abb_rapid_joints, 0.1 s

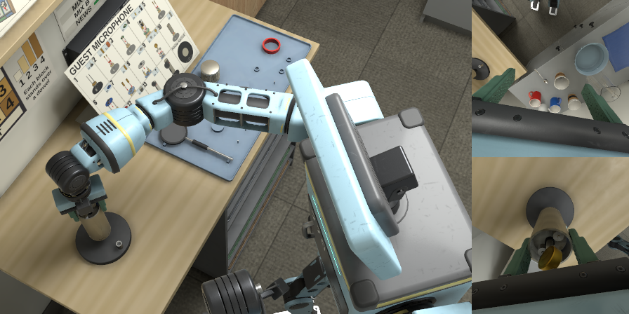R joints 98 32 -89 61 89 -90 -70, 592 -280 186, 0 -1 -100, -99 -16 1, 59. L joints 120 33 -67 107 -61 115 -96, 336 143 454, 0 0 -100, 0 100 0, 110. Torso joints 509. Base. Camera 388 359 1464, -12 -48 -87, -97 24 1
T_ROB_R: MoveAbsJ [98.4,31.7,-89.0,61.0,88.6,-90.3,-70.2], vmax, fine, tool0;
T_ROB_R: g_MoveTo 58.7;
T_ROB_L: MoveAbsJ [120.4,33.2,-67.3,106.9,-60.8,115.4,-96.0], vmax, fine, tool0;
T_ROB_L: g_MoveTo 110.0;
Set_torso [509.4];
Set_base [0.0,0.0,0.0];

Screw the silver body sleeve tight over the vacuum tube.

T_ROB_R: MoveAbsJ [98.2,32.0,-88.7,62.2,88.0,-90.5,-41.8], vmax, fine, tool0;
T_ROB_R: g_MoveTo 48.8;
T_ROB_L: MoveAbsJ [120.4,33.3,-67.3,107.1,-60.7,115.4,-95.9], vmax, fine, tool0;
Set_base [0.1,0.1,0.0];
